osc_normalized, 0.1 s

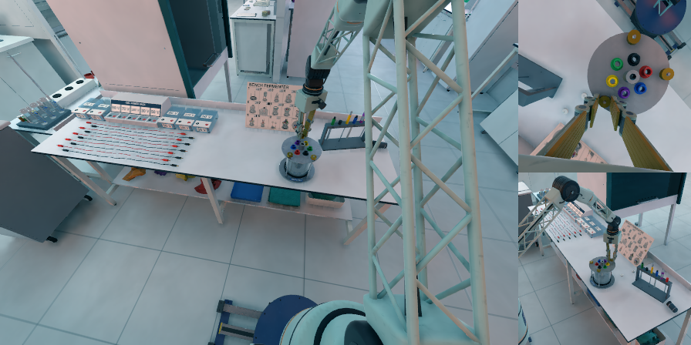R 899 135 203, -1 0 -100, -62 78 1, 29. Base. Camera 55 224 865, 62 11 -78, 18 -98 0

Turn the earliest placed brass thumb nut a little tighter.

[0.000, 0.000, 0.000, -0.002, -0.001, -0.165, 0.87, 0.000, 0.000, 0.000]
